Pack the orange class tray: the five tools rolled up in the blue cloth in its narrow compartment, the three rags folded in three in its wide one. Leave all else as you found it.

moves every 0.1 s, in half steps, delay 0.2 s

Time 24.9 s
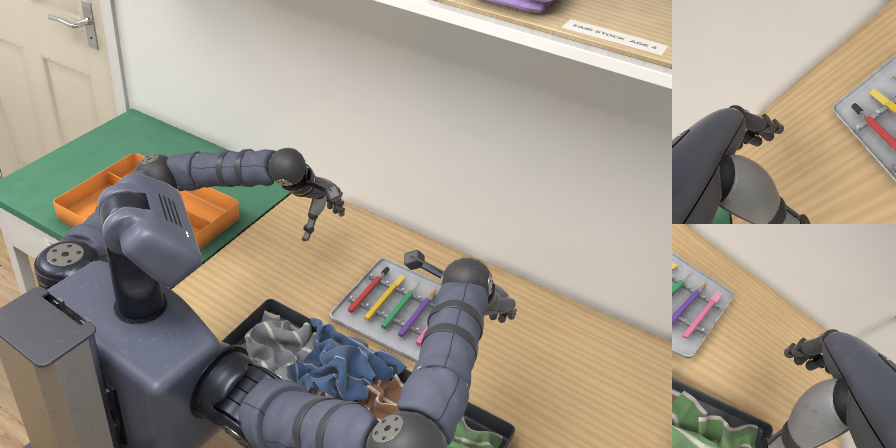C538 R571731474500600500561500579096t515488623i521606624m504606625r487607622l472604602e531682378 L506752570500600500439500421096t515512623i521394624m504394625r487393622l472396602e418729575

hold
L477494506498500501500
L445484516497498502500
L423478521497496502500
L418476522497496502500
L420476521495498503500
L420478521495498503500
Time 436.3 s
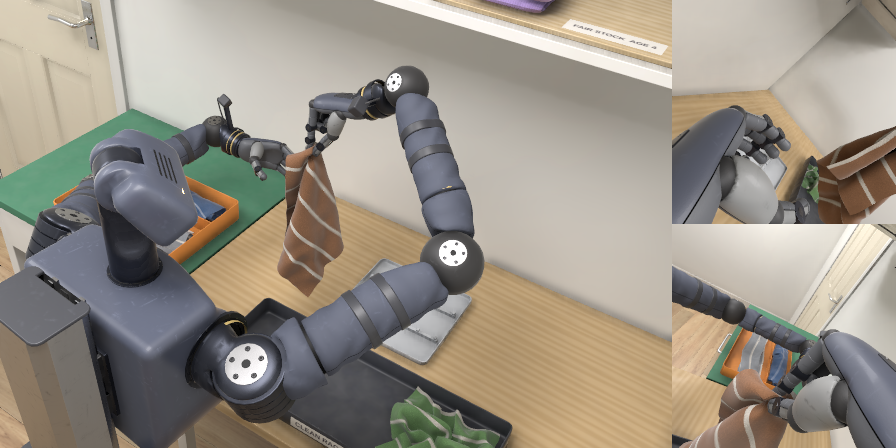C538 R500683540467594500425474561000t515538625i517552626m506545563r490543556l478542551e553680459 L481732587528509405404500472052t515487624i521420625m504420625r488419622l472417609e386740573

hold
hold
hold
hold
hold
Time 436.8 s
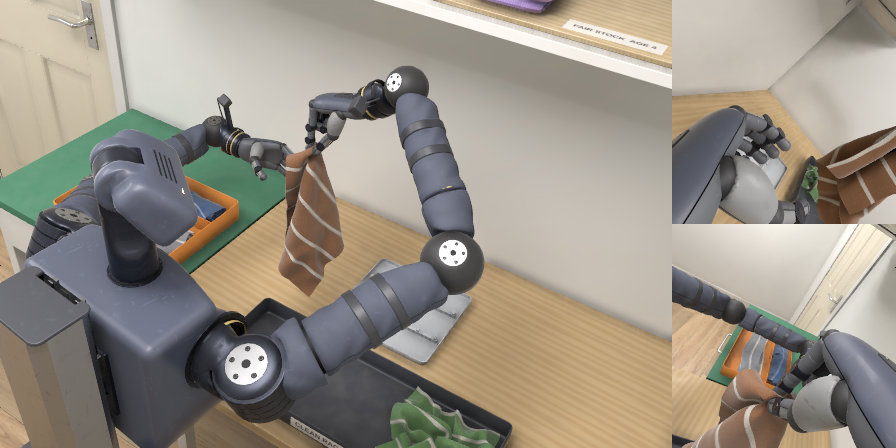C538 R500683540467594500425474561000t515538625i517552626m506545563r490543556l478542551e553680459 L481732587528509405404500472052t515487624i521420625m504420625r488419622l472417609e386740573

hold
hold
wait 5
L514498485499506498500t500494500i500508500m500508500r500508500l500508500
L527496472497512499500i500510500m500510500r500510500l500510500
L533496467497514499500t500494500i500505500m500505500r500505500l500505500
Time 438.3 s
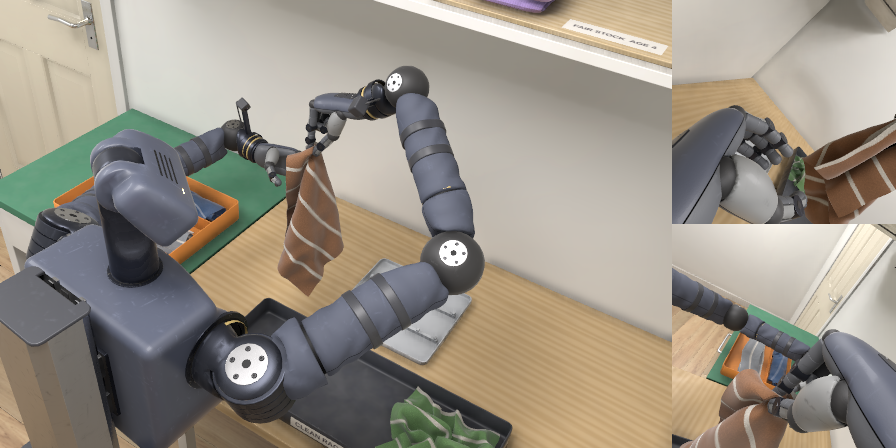C538 R500683540467594500425474561000t515538625i517552626m506545563r490543556l478542551e553680459 L489731579516507402401499483036t515480624i521429625m504429625r488428622l473427609e396741573

L533496467499512498500t500498500i500500501m500501500
L532496466499512498500t500496500i500502500e536492500
L531496467497514499500t500500501i500499500m500499500e540490499
L529496468498514501500
L519498468i500499500
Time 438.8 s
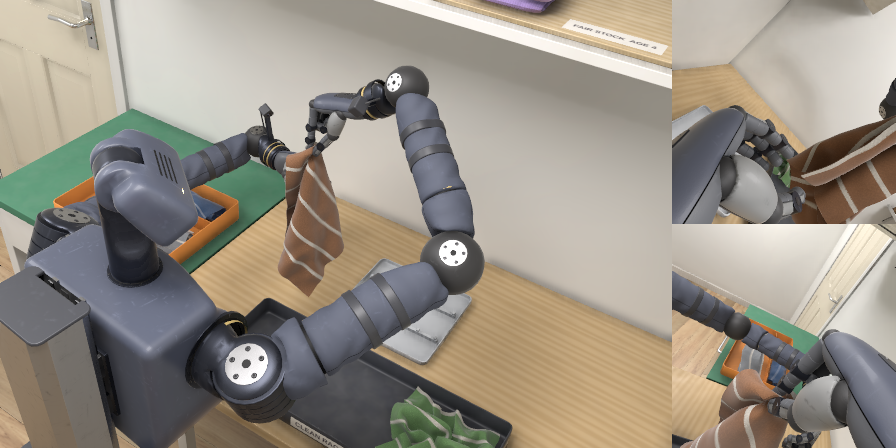C538 R500683540467594500425474561000t515538625i517552626m506545563r490543556l478542551e553680459 L497731570504505400400500496031t515476624i521430626m504431625r488429622l473427609e407741572

L505500468500502500500
L497500471
L497500471
L500500468
L499502467
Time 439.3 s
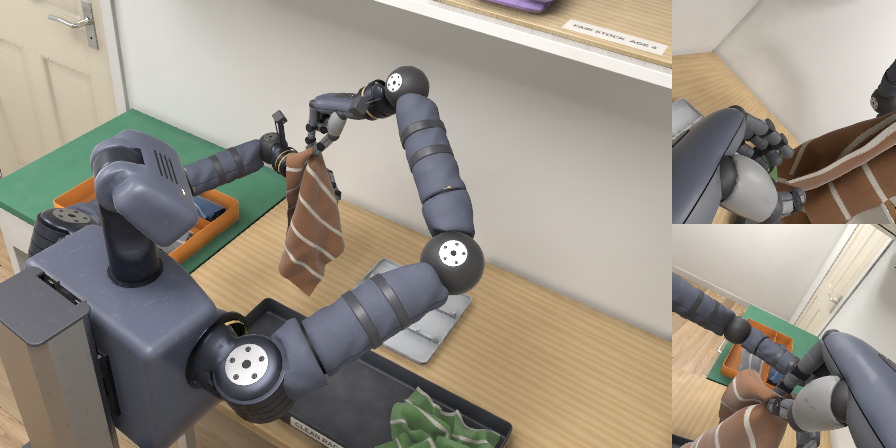C538 R500683540467594500425474561000t515538625i517552626m506545563r490543556l478542551e553680459 L501730561497504400400500503032t515476625i521430625m504430625r488429622l473427609e410742571

L499502470
L498500472
L499500481
hold
hold
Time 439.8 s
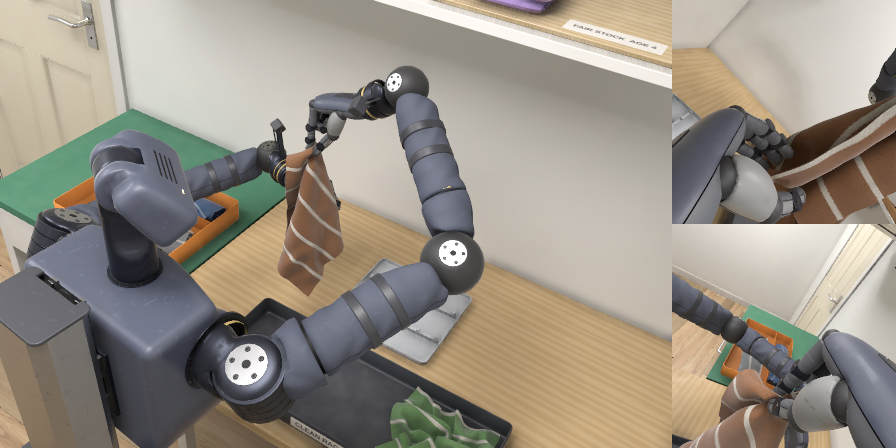C538 R500683540467594500425474561000t515538625i517552626m506545563r490543556l478542551e553680459 L500730553498504400400500502032t515476625i521430625m504430625r488429622l473427609e406745570

hold
hold
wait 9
Lt500496500i500503500m500503500r500504500l500503500
Lt500494500i500504500m500505500r500505500l500505500
Lt500494500i500504500r500505500l500505500
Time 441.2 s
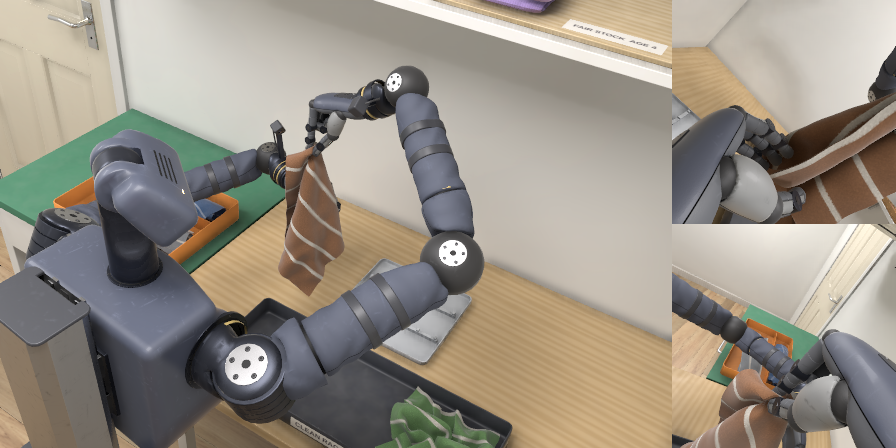C538 R500683540467594500425474561000t515538625i517552626m506545563r490543556l478542551e553680459 L500730552498504400400500502032t515476625i521430625m504430625r488429622l473427609e406745570

Lt500495500i500505500m500505500r500505500l500505500
Lt500495500i500504500m500505500r500505500l500505500
Lt500495500i500505500m500505500r500505500l500505500
Lt500495500i500505500m500505500r500505500l500505500
Lt500495500i500505500m500505500r500505500l500505500
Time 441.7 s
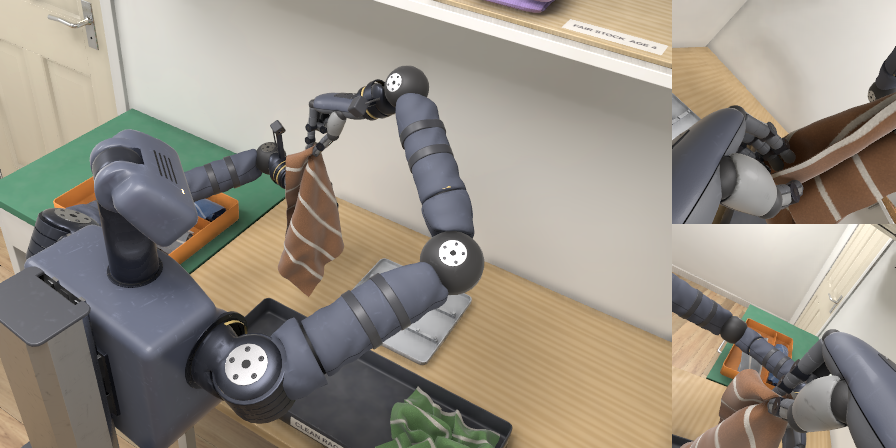C538 R500683540467594500425474561000t515538625i517552626m506545563r490543556l478542551e553680459 L500731552498504400400500502016t515468625i521437625m504437625r488437622l472435609e406745570

Lt500495500i500505500m500505500r500505500l500506500
Lt500495500i500505500m500505500r500505500l500506500
Lt500494500i500505500m500505500r500505500l500506500
Lt500494500i500505500m500505500r500505500l500506500
Lt500494500i500505500m500505500r500506500l500506500
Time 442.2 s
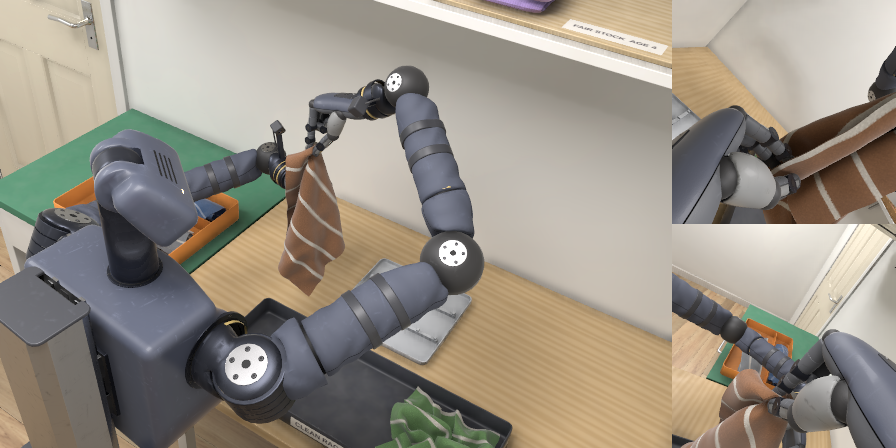C538 R500683540467594500425474561000t515538625i517552626m506545563r490543556l478542551e553680459 L500731552498504400400500502002t515461625i521444626m504445625r488445622l472444609e406745570

Lt500494499i500506499m500505500r500506500
Li500508498m500506499
Lt500484495i499510497m500506498
Lt502471489i498516494m501508496
Lt504460481i497522490m501511494
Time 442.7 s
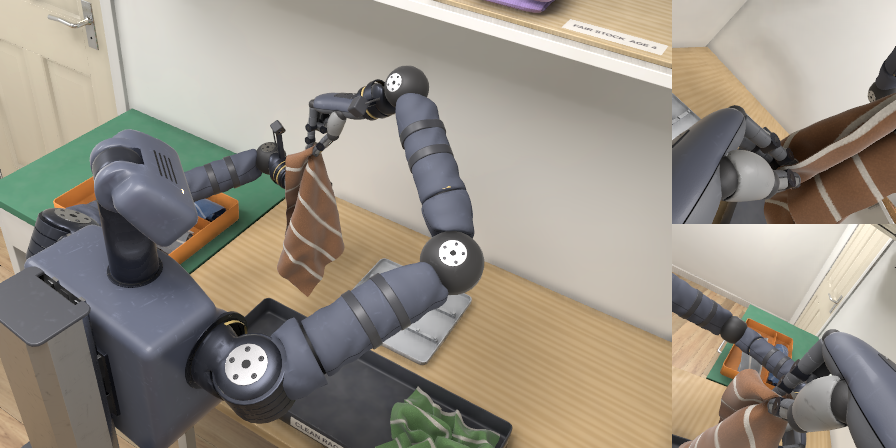C538 R500683540467594500425474561000t515538625i517552626m506545563r490543556l478542551e553680459 L500731552498504400400500502000t516460626i522447626m504450626r488453622l472451609e406745570

hold
hold
hold
hold
hold
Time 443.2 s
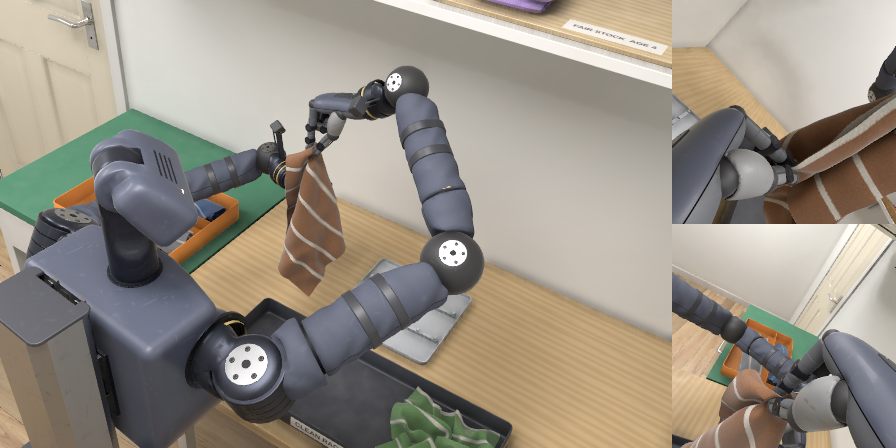C538 R500683540467594500425474561000t515538625i517552626m506545563r490543556l478542551e553680459 L500731552498504400400500502000t515456625i521447626m502453625r488453622l472451609e406745570

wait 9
R501504502497504502500 L484496509513498501500
R501510504495508506500 L470490516524496500500
R498512504493510507500 L462486519529496500500
R498512504492510506500 L464488518532496500500
R501510504493510505500 L464488518532496500500
R502512503495510506500 L464488518529496500500e459464514
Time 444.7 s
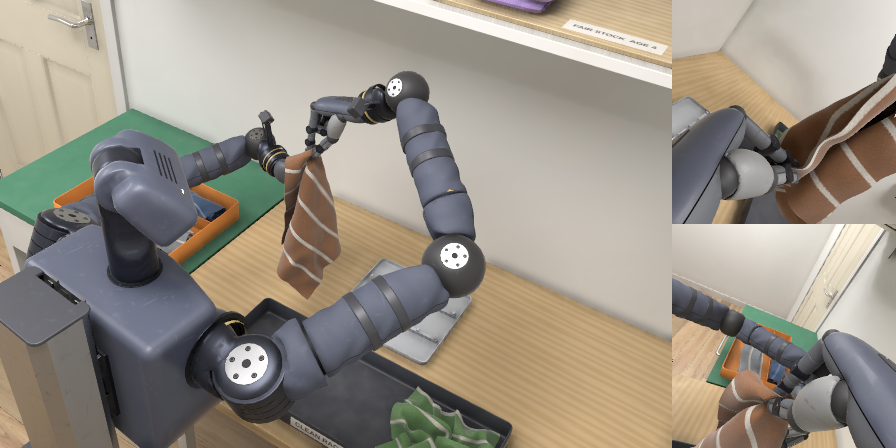C538 R500685540463593498430474567000t515538625i517552626m506545563r490543556l478542551e554681459 L494729555500521402400499500000t515456625i521447626m502453625r488453622l472451609e400741572

R499512503495510506500e505500489 L464488518529496500500
R499512503493510507500 L464488518530494501500
R499512503495510506500 L464482518532494500500
R499516506495510506500 L464476518530494499500
R499516506492510506500 L464474518530494499500
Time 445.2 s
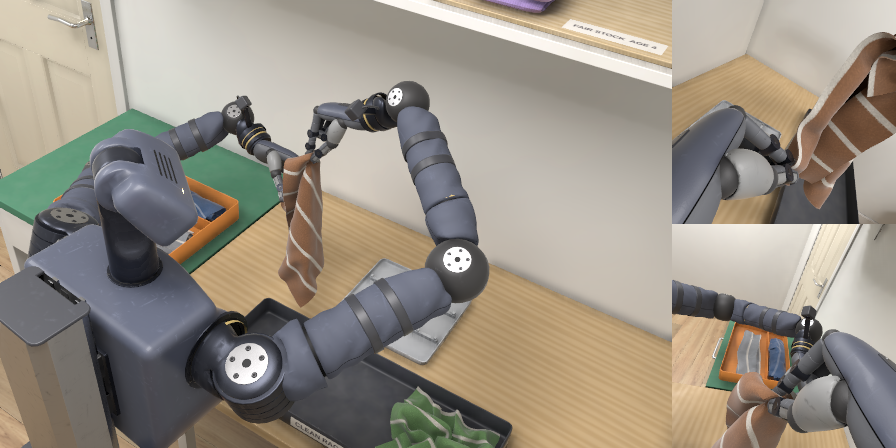C538 R499689542458591496438474575000t515538625i517552626m506545563r490543556l478542551e555682457 L485727561505548412400500495000t515456625i521446627m502453625r488453622l472451609e389732576

R499518506492510506500 L462474516530494499500
R498518504495510506500 L462474516530494499500
R498516504495510506500 L462474516529494497500
R501516504495510506500 L462476516529494497500
R499518506493510507500 L465474517529494500500
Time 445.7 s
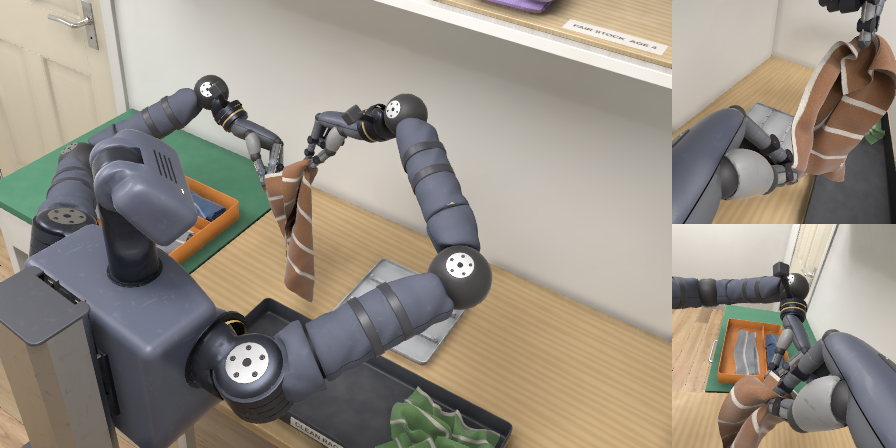C538 R499693543452588495447476581000t515538625i517552626m506545563r490543556l478542551e556684456 L475721566510571430401504489000t516455625i521446627m502454625r488453622l472451609e379724576

R498518504492510506500 L472470512529496500500
R499516503493510505500 L481464508529496500500
R501514504495510506500 L486462505529496500500
R501514504495510506500 L486462505528498498500
R501514504493510507500 L485462506526498499500
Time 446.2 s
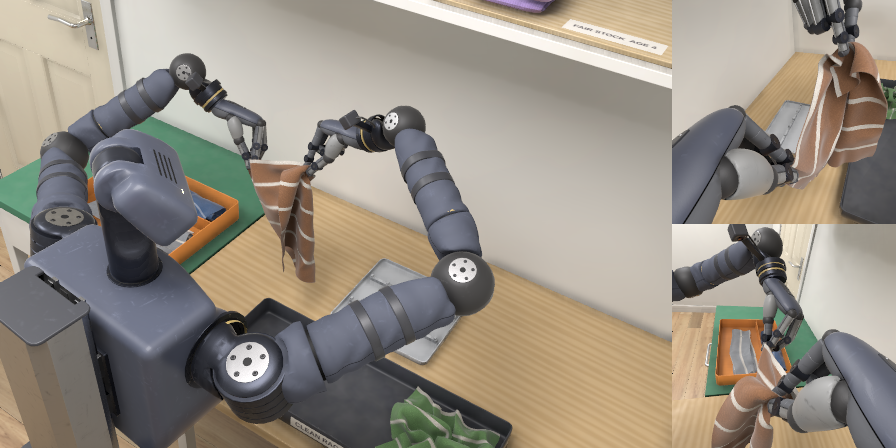C538 R498698544447585494456479587000t515538625i517552626m506545563r490543556l478542551e557686454 L467714571514587452401509486000t516455625i521446627m503454624r488453622l472451609e371717575

R498514504493510507500e502496492 L485462506527498501500
R498514504493510505500e502496492 L486462505529498500500
R499514503493512505500e502502496 L487462502528498498500
R499512506493512507500e503502493 L496454498527502496500
R498510504491512508500 L505446494527506496500
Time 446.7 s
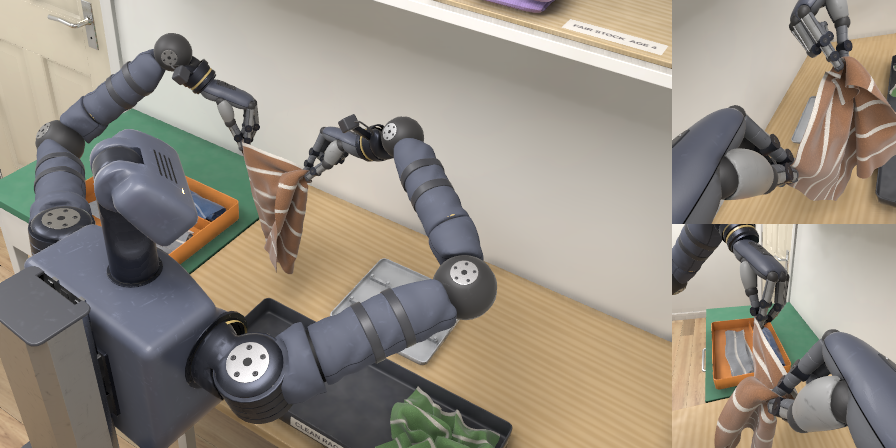C538 R498701546442581494466482592000t515538625i517552626m506545563r490543556l478542551e558687453 L463703573516596477402513487000t516455625i521446627m503454624r488453622l472451609e370711575

R498510504491514508500 L510442490528510495500
R499510503491514508500 L512440489528510495500
R499510503491514508500 L512440489528508495500e526458502
R498508504490512507500 L512442489527508496500e523464501
R498506504492512506500 L515452487521510495500e530470501
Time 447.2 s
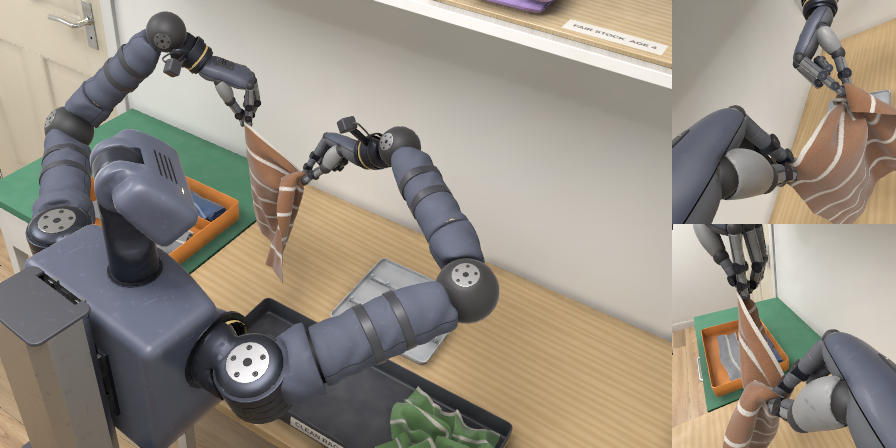C538 R497704547435575495479488597000t514538625i517552626m506545563r490543556l478542551e558687451 L465689572519598501402519497000t516454625i521445627m503454624r488453622l472451609e376703576

R498504504493510505500 L523460484517510493500
R499504503493510507500 L525462483515510494500
R499504503493510507500 L525462480515510494500
R498502501493510505500 L525462480515510494500
R498502501493510505500 L525462480515510494500
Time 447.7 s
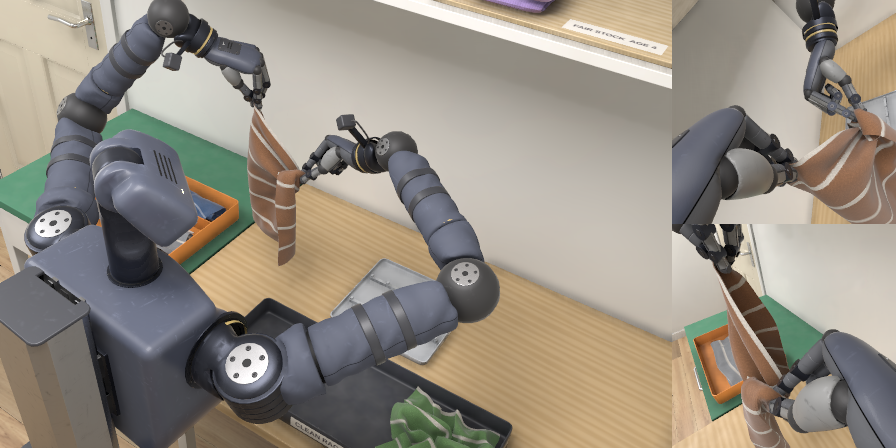C538 R496705548429570497490494599000t513539625i517553626m506545563r490543556l478542551e558686450 L471677569524595517403523510000t516454625i521445627m502454625r488453622l472451609e384695577

R497502502493510505500 L524462481514510493500
R497504502493510505500 L523464484513510494500
R498502501495506503500 L515480490508506497500
hold
hold
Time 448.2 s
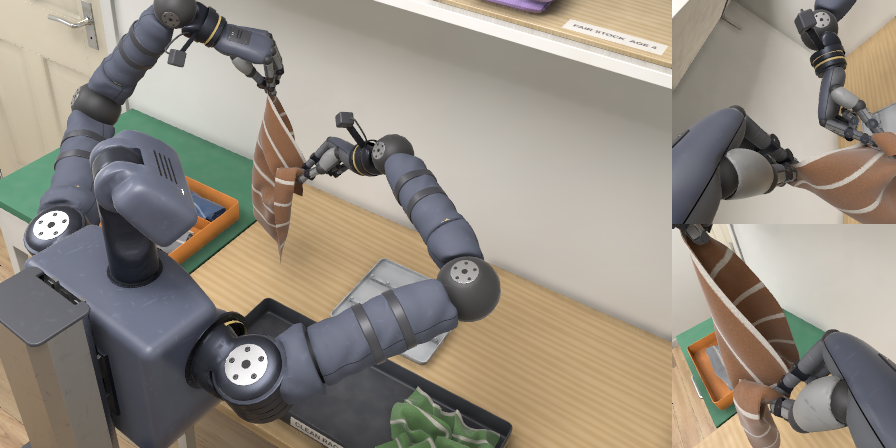C538 R495705549426567500499500600000t513539625i517552626m506545563r490543556l478542551e558684449 L478667564531591527406526522000t515454625i521445627m502454624r488453622l472451609e392689576

hold
L499498498
hold
hold
hold
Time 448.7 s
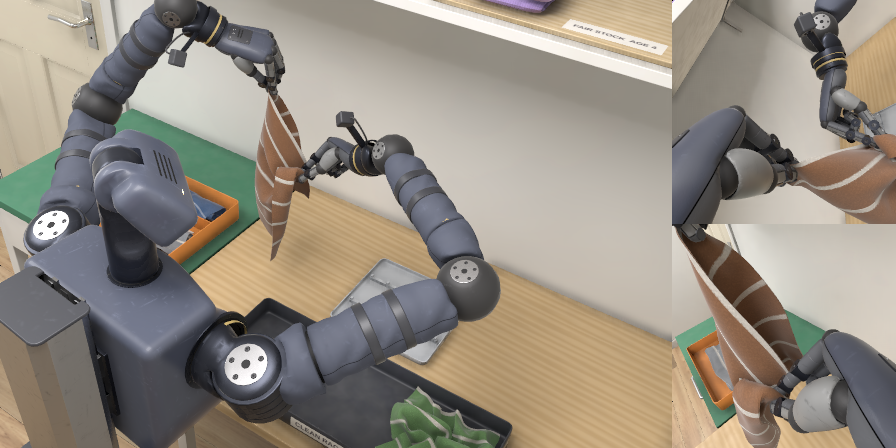C538 R496705549426567500499500600000t513539625i517552626m506545563r490543556l478542551e558684449 L478667564531591528406526522000t515454625i521445627m502454624r488453622l472451609e392688576

hold
hold
hold
hold
hold
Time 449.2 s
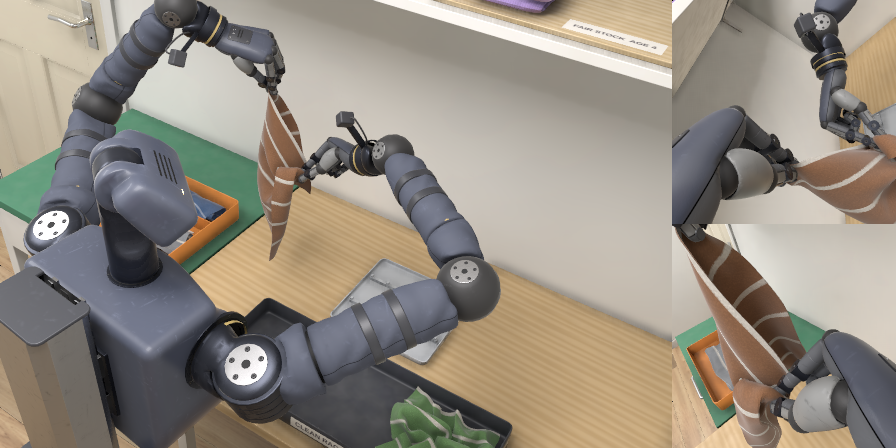C538 R496705549426567500499500600000t513539625i517552626m506545563r490543556l478542551e558684449 L478667564531591528406526522000t515454625i521445627m502454624r488453622l472451609e392688576

hold
hold
hold
hold
hold
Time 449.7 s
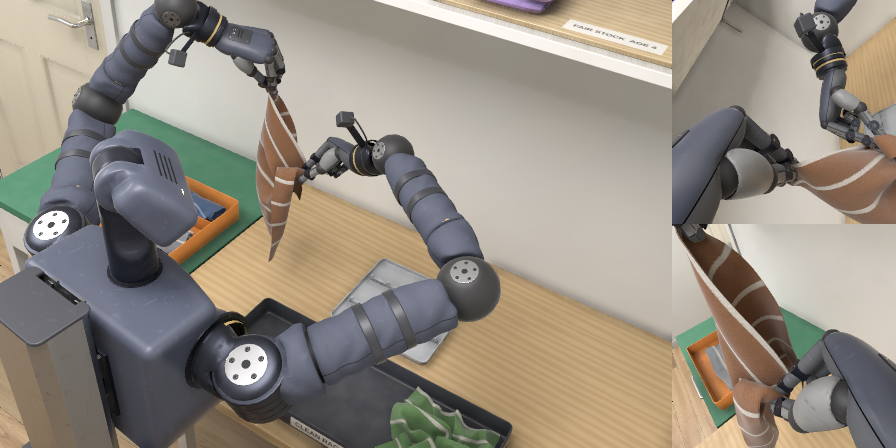C538 R496705549426567500499500600000t513539625i517552626m506545563r490543556l478542551e558684449 L478667564531591528406526522000t515454625i521445627m502454624r488453622l472451609e392688576

hold
hold
hold
hold
hold
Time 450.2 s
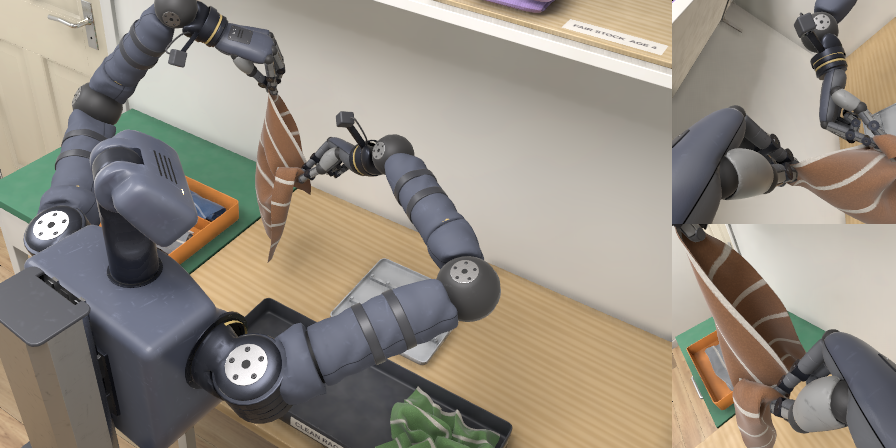C538 R496705549426567500499500600000t513539625i517552626m506545563r490543556l478542551e558684449 L478667564531591528406526522000t515454625i521445627m502454624r488453622l472451609e392688576

hold
Rt506533485i505472486
Rt504519493i502487495m500497509r500498503
Rt502490502i501518503m499504536r500493519l503493508
Rt503466502i501539502m498534557r498512554l503497535
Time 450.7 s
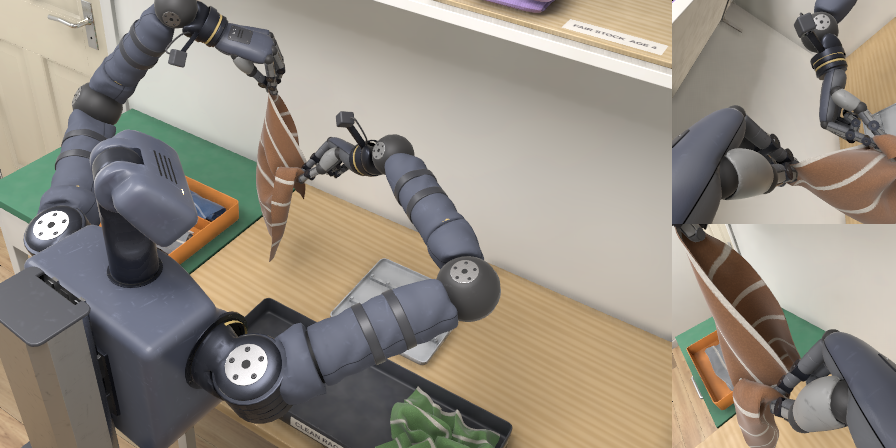C538 R496705549426567500499500600000t513539625i517552626m506545563r490543556l478542551e558684449 L478667564531591528406526522000t515454625i521445627m502454624r488453622l472451609e392688576

Rt503452499i502546499m498560551r495553563l498524555
Rt501460497i503533497m499559527r497563546l490564543
Rt500475496r499550515l489562520 L500500500
Ri502512497m500513500l496543497
Rr501512498l500516494
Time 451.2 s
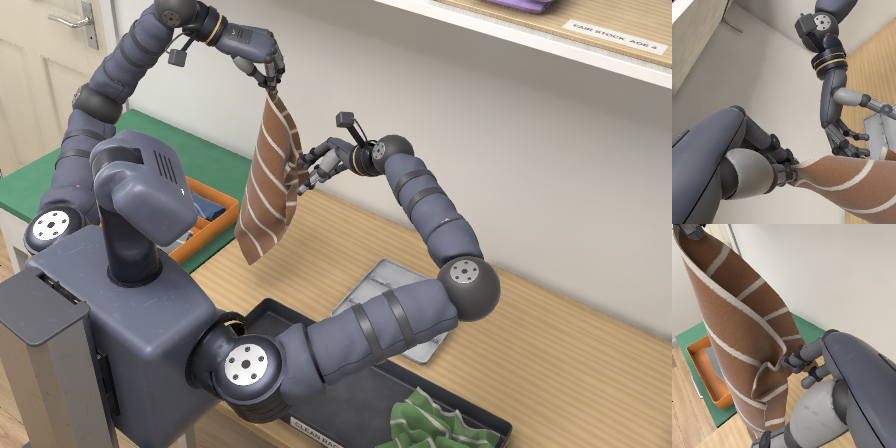C538 R496706549426567499499500600087t515495625i519595627m504599626r486590624l474576610e558684449 L478667564531591528406526522000t515454625i521445627m503454624r488453622l472451609e392688576

hold
hold
R517500496501500504500t500509502i500496501m500496500r500497499l500496502
R533498492500502510500t500517502i500488501m500488500r500489500l500492504
R544500489501504512500t500516501i500488501r500488500e511516478
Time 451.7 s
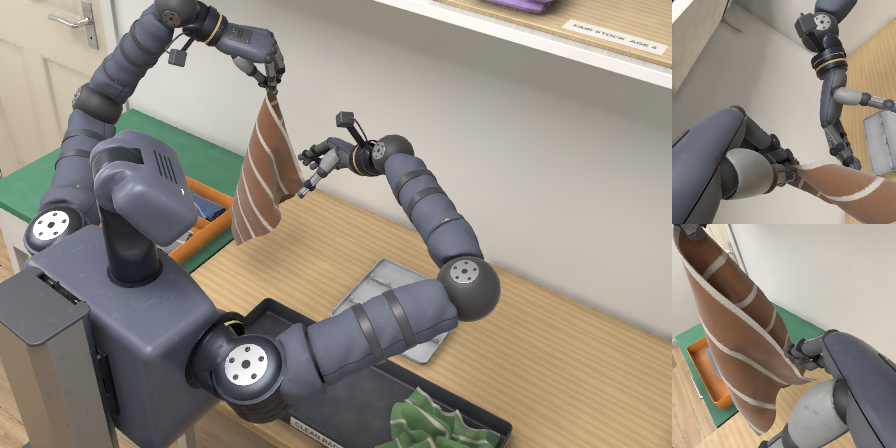C538 R496705549425567499499500600096t515488623i521605624m504606626r488606622l472604602e558684449 L478667564531591528406526522000t515454625i521445627m503454624r488453622l472451609e392688576

R544500489500504510500t500511500m500489500r500488500l500494503e511518478
R542498491500502510500t500509500i500492499m500489500r500488500l501493503e513534484
R539502493501502512500t500505500i500491500m500488500r500488500l501488503e513540487
R533514499500504514500t500505500i500490500m500489500r500495500e510540490
R526524506500502517500i500496500m500495500r500495500e509550499
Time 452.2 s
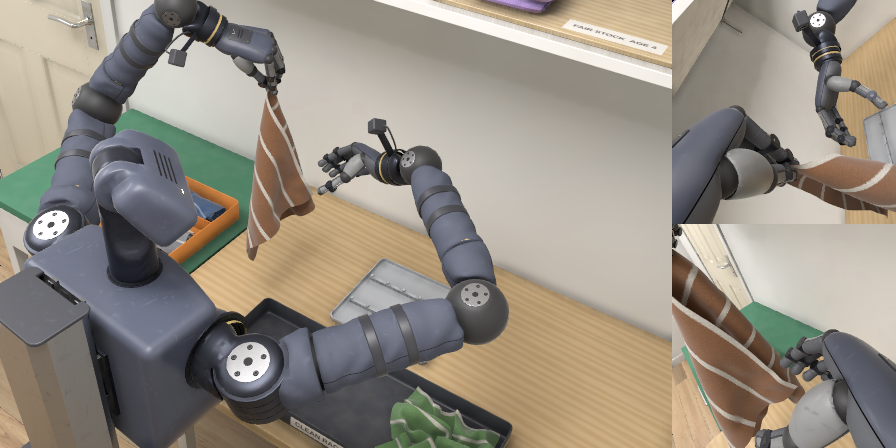C538 R507705546419559502502500600066t515508625i521589626m504589626r488588622l472593608e561690444 L478667564531591528406526522000t515454625i521445627m503454624r488453622l472451609e392688576

R523530509501502519500t500503500i500496500m500497500l500498500e508562502
R523530509502502521500t500499500i500500499e506566505
R524530510502502521500t500504499i500497499m500497499e503564505
R521530510501502519500t500502500i500499500m500499500e499562506
R521530510501502519500t500505499i500497500m500499499e497560507
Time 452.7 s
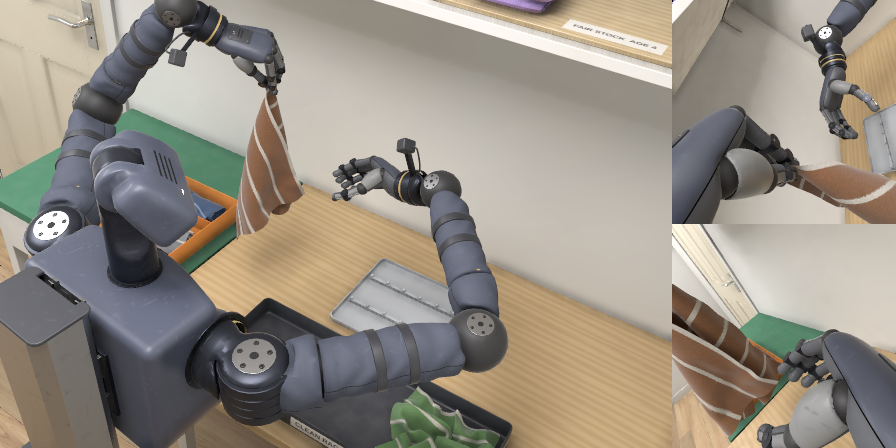C538 R514711548410544504504500600055t515511625i521581625m504581626r488581622l473583610e564705444 L478667564531591528406526522000t515454625i521445627m503454624r488453622l472451609e392688576

R520528508501502519500t499500500i500500501m500501500e495558503
R512518504501502512500t500499500i500501500e497534502
Re499512498
R500500500t500499500
hold
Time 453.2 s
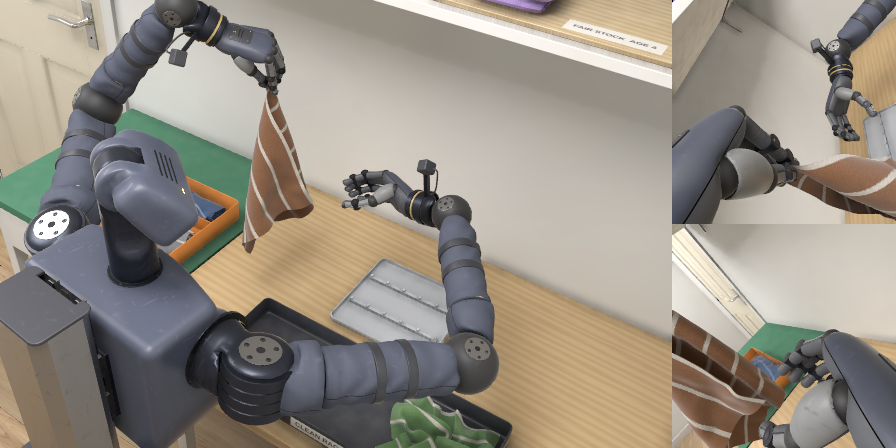C538 R518717550405531506506500600051t515514624i521580626m504580625r488581622l473583610e563719445 L478667564531591528406526522000t515454625i521445627m503454624r488453622l472451609e392688576

hold
hold
hold
hold
hold
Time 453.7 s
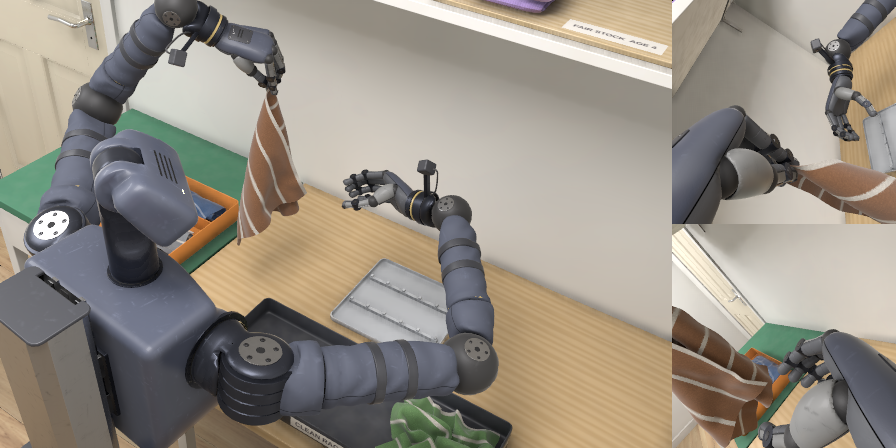C538 R518717550405531506506500600052t515513624i521581625m504580625r488581622l473583610e563720445 L478667564531591528406526522000t515454625i521445627m503454624r488453622l472451609e392688576

hold
hold
hold
hold
hold
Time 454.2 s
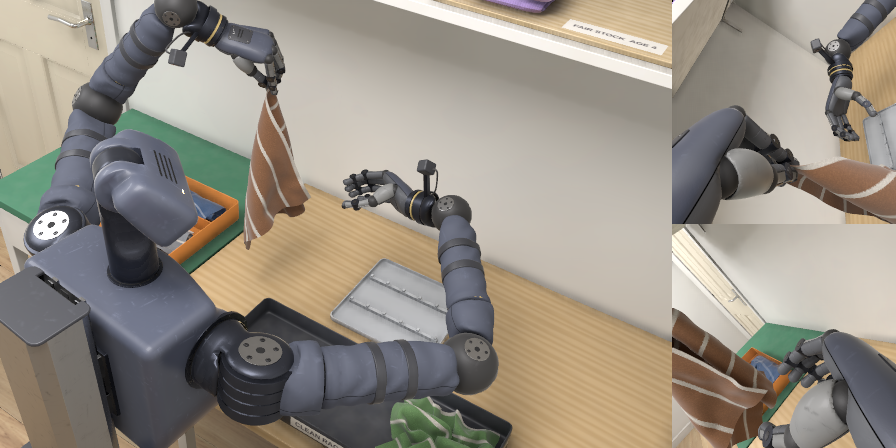C538 R518717550405531506506500600052t515513624i521581625m504580625r488581622l473583610e563719445 L478667564531591528406526522000t515454625i521445627m503454624r488453622l472451609e392688576

hold
hold
hold
hold
hold
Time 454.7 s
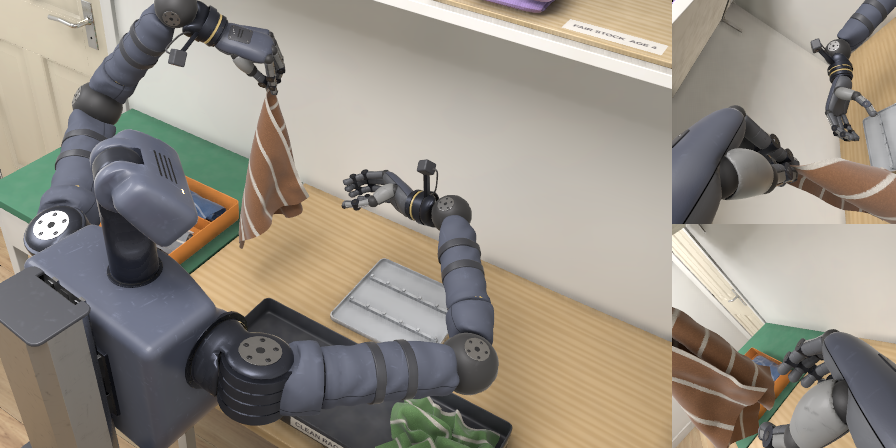C538 R518717550405531506506500600052t515513624i521581625m504580625r488581622l473583610e563719445 L478667564531591528406526522000t515454625i521445627m503454624r488453622l472451609e392688576

hold
hold
hold
hold
hold
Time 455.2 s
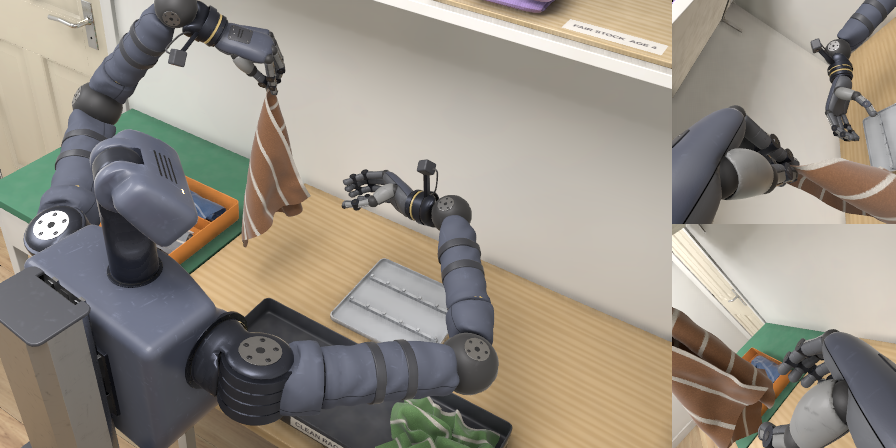C538 R518717550405531506506500600052t515513624i521581625m504580625r488581622l473583610e563719445 L478667564531591528406526522000t515454625i521445627m503454624r488453622l472451609e392688576

hold
hold
hold
hold
hold
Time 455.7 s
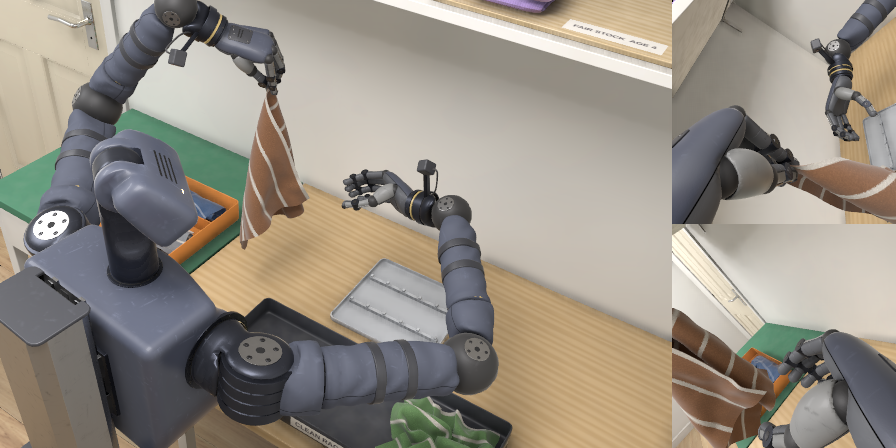C538 R518717550405531506506500600052t515513624i521581625m504580625r488581622l473583610e563719445 L478667564531591528406526522000t515454625i521445627m503454624r488453622l472451609e392688576

hold
hold
hold
hold
hold
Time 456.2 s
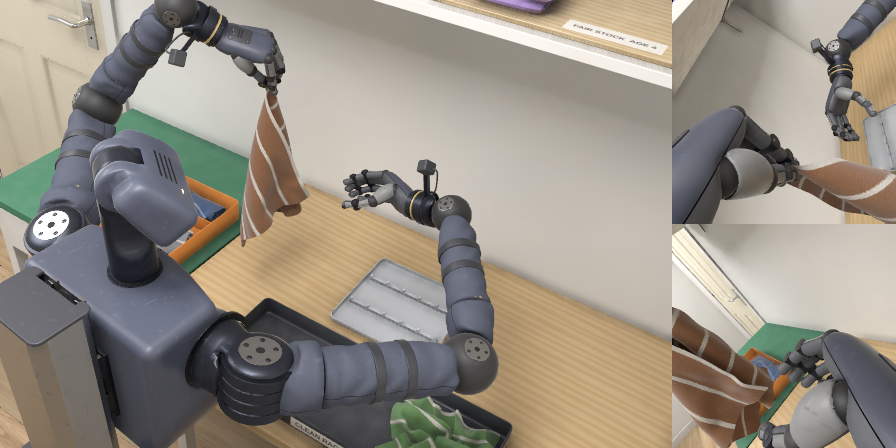C538 R518717550405531506506500600052t515513624i521581625m504580625r488581622l473583610e563719445 L478667564531591528406526522000t515454625i521445627m503454624r488453622l472451609e392688576

hold
hold
hold
hold
hold
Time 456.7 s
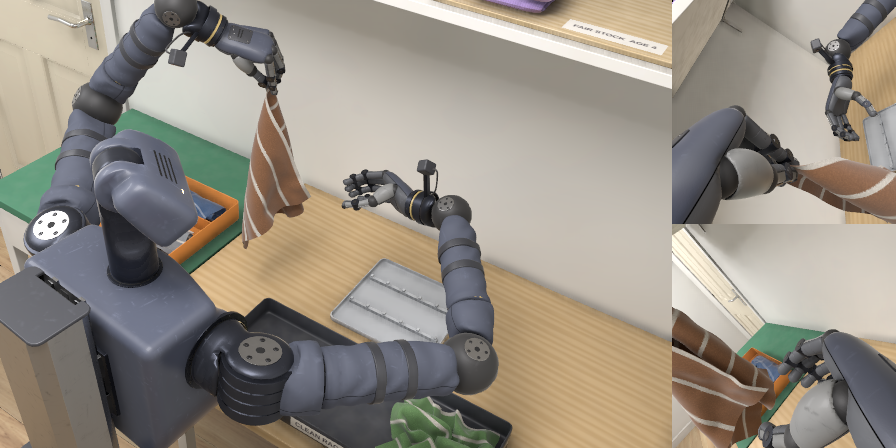C538 R518717550405531506506500600052t515513624i521581625m504580625r488581622l473583610e563719445 L478667564531591528406526522000t515454625i521445627m503454624r488453622l472451609e392688576

hold
hold
hold
hold
hold
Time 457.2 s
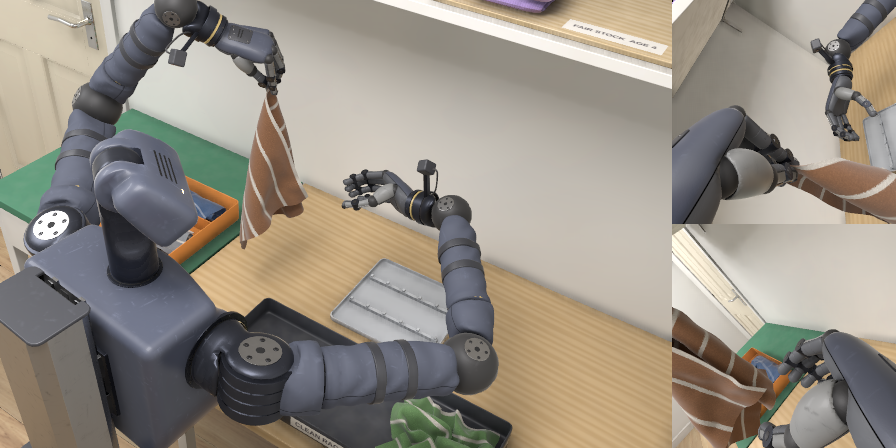C538 R518717550405531506506500600052t515513624i521581625m504580625r488581622l473583610e563719445 L478667564531591528406526522000t515454625i521445627m503454624r488453622l472451609e392688576

hold
hold
hold
hold
hold
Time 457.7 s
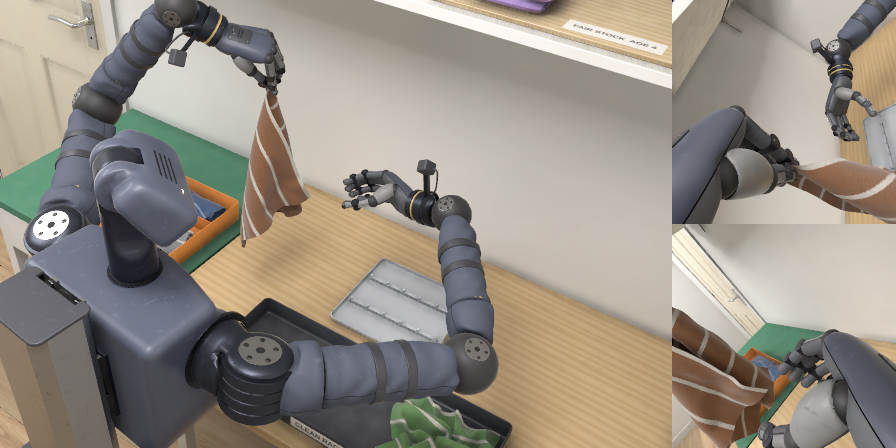C538 R518717550405531506506500600052t515513624i521581625m504580625r488581622l473583610e563719445 L478667564531591528406526522000t515454625i521445627m503454624r488453622l472451609e392688576

hold
hold
hold
hold
hold
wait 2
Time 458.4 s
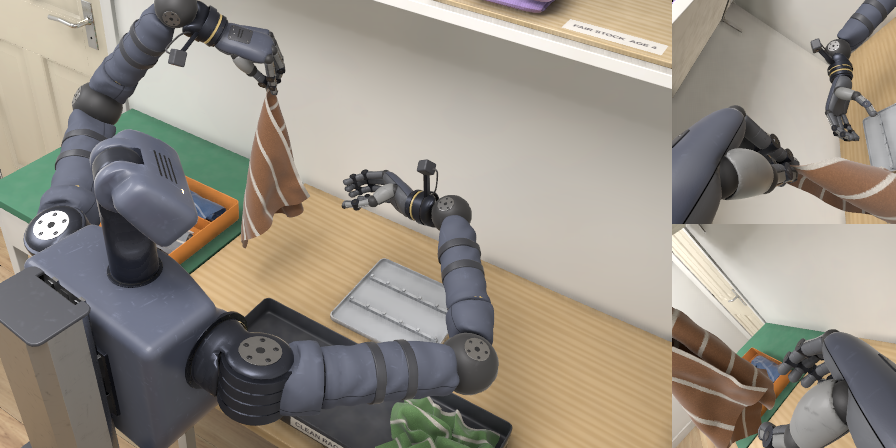C538 R518717550405531506506500600052t515513624i521581625m504580625r488581622l473583610e563719445 L478667564531591528406526522000t515454625i521445627m503454624r488453622l472451609e392688576

hold
R488504508498496501500t500503500i500498500m500498500r500498500l500499500
R478508517499492503500t500505500i500495500m500495500r500495500l500497500
R473510524501490502500
R475510524501492502500t500504500i500495500m500495500r500495500l500497500e485522539
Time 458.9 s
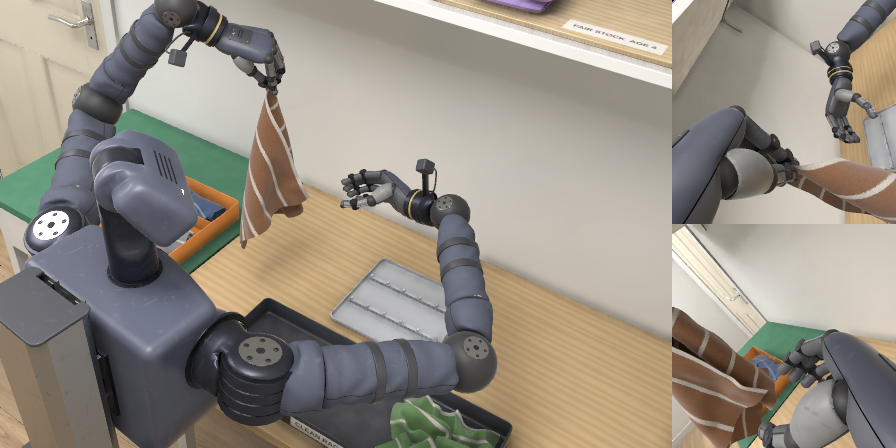C538 R517718551405531504504500600050t515514624i521580625m504579625r488580622l473583610e563720446 L478667564531591528406526522000t515454625i521445627m503454624r488453622l472451609e392688576

R477512523499492503500t500499500i501500500m500501500r500496500l500495500e484522537
R476512521499490503500t500507500i500496500m500499500e483518536
R476510521500490500500t500502500i500498500m500499500l500499500e483512538
R474510523500492500500t500505500i500497500l500499500e484504537
R474510523499492503500t501512498i500493499m500495500
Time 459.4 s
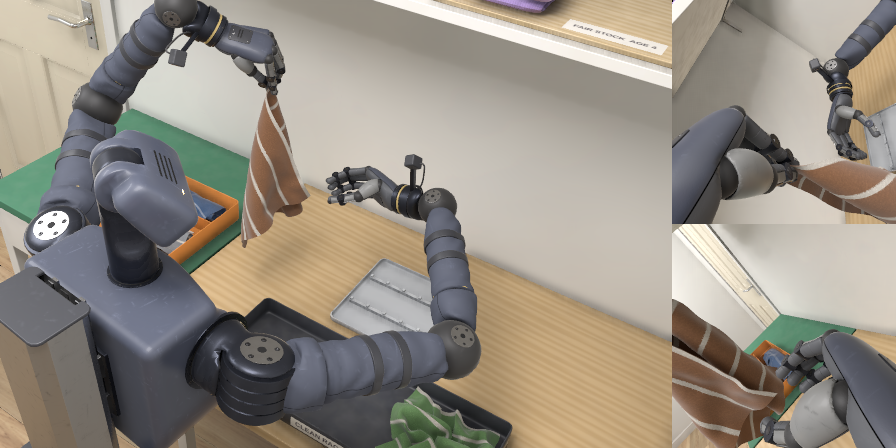C538 R510721557404529495495500600040t515520624i521574625m504575625r488574622l473576610e559724456 L478667564531591528406526522000t515454625i521445627m503454624r488453622l472451609e392688576

R478510520499492503500t500499500i500501500m500499500
R486506512i500502500
hold
Ri500501500
hold
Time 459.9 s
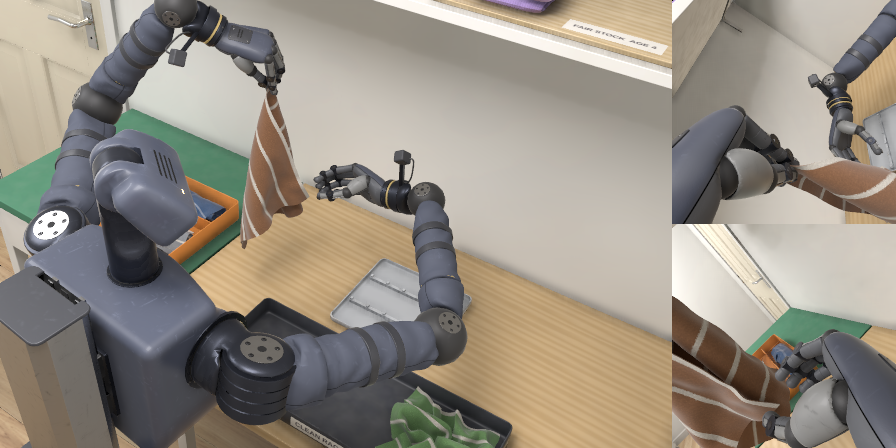C538 R505723562404527489489500599035t515522624i521573625m504573625r488573622l473576610e555726465 L478667564531591528406526522000t515454625i521445627m503454624r488453622l472451609e392688576

R500500500
hold
R493502500t500502500r500497500l500496500
R481506501t501509499i500496500m500498500
R473510499t500502500i500499500m500499500
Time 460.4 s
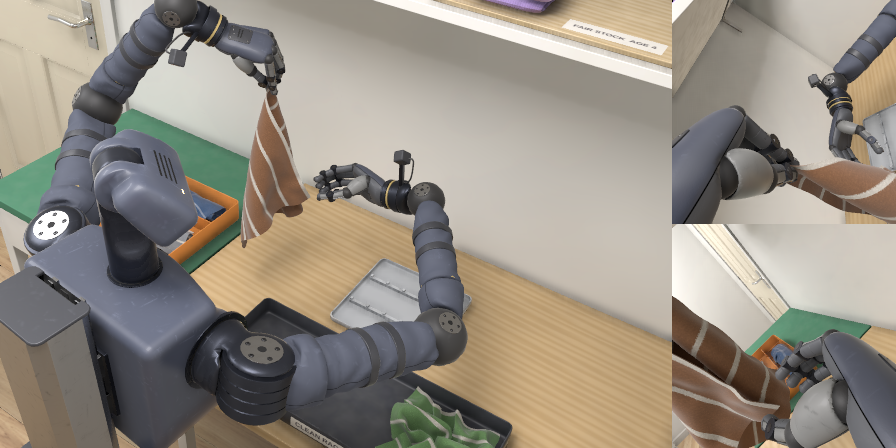C538 R505723562404527490489500599037t515521624i521573625m504573625r488573622l473576610e555726465 L478667564531591528406526522000t515454625i521445627m503454624r488453622l472451609e392688576

R471510500t500510498i500495499m500497499
R471510500t499498500i500499500m500498500
R471512500t500504500i500497500m500499500
R470512499t501507499i500496500m500498500
R471510500t500497501i500501501m500500501
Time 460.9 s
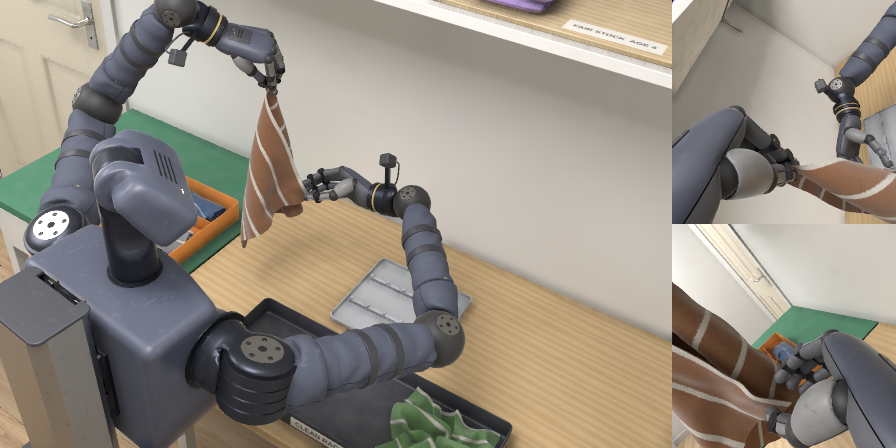C538 R497725562404527489489500599027t515528623i521569625m504570625r488570622l473572610e554728465 L478667564531591528406526522000t515454625i521445627m503454624r488453622l472451609e392688576

R477506499
R490502500i500503500
hold
R500500500
hold
